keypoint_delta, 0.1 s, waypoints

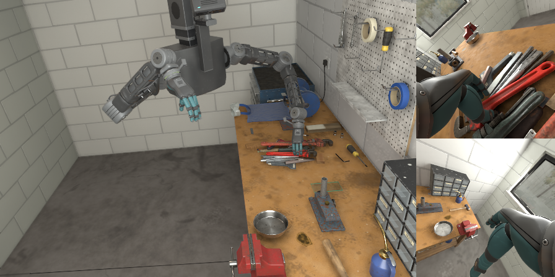R -126 484 1102, 0 100 0, 59 0 -81, 96, tips 15 -12 123, 21 106 124, 4 106 125, -13 107 122. L 407 1022 1603, 7 100 0, 30 -3 95, 35, tips 15 -22 124, 21 -72 125, 4 -73 125, -12 -73 122. Camera 1061, -5 48 88, 99 11 0

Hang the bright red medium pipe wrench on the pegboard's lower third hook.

R501500500500500500499500500 L500506500503500504501500495t500500500i500500501m500500500r500500500
